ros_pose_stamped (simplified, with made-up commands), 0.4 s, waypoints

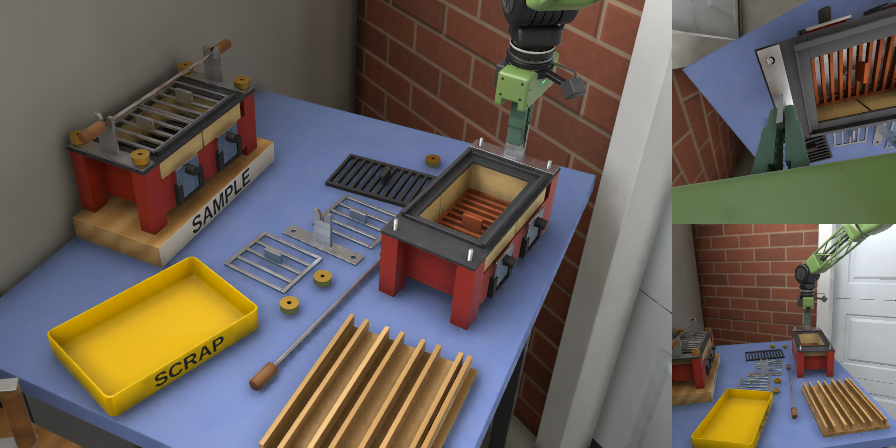R 968 -229 140, 0 0 -100, -57 82 0, 6. Base. Camera 65 416 797, 74 -29 -60, -35 -94 1
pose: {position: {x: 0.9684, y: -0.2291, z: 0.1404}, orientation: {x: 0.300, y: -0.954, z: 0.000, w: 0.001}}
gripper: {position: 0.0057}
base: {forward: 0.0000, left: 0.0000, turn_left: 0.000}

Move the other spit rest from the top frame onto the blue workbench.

pose: {position: {x: 0.9697, y: -0.2297, z: 0.1733}, orientation: {x: 0.300, y: -0.954, z: 0.000, w: 0.001}}
gripper: {position: 0.0000}
base: {forward: -0.0001, left: 0.0001, turn_left: 0.000}
